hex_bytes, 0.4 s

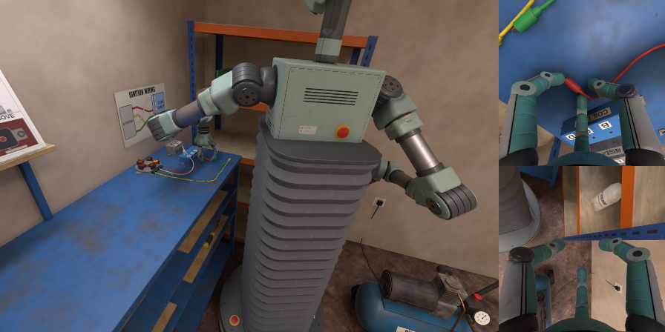R 518 589 906, -30 80 52, 68 -21 71, 59, tips 0 -38 146, 32 19 147, -32 19 147. L -191 560 1056, 2 100 0, -33 1 -94, 35, tips 0 19 146, 33 -19 146, -17 -9 147. Base. Camera 1427, 4 48 87, 100 -9 0

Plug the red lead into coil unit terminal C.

800800800800800800948800800800800800800800800800802803808800800800C13800800800800800800800800800800800800
